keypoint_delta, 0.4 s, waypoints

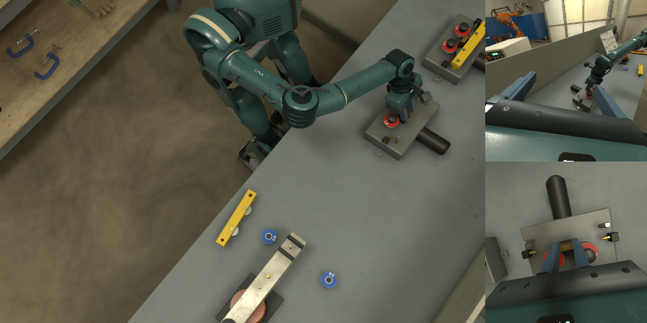R 340 1343 659, 26 94 -22, -63 0 -77, 25. L 435 1063 958, 8 16 -98, -94 34 -2, 110. Base. Camera 1438, -10 93 36, 99 11 0

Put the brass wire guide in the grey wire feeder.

R500511500484500481516500520 L500500500
